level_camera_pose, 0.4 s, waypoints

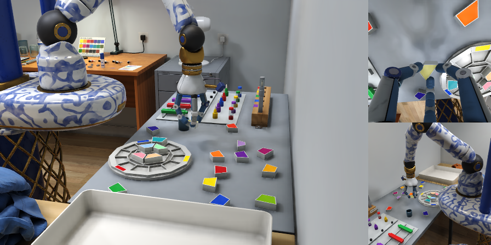R 20 394 1077, 0 100 1, -78 0 -62, 28, tips 0 -24 147, 18 12 146, -18 12 146. Base. Camera 1253, 0 35 94, 100 1 0
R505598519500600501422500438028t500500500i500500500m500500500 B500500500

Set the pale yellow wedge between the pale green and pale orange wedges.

R497598509499600500489500401014t500506498i498497499m503496498
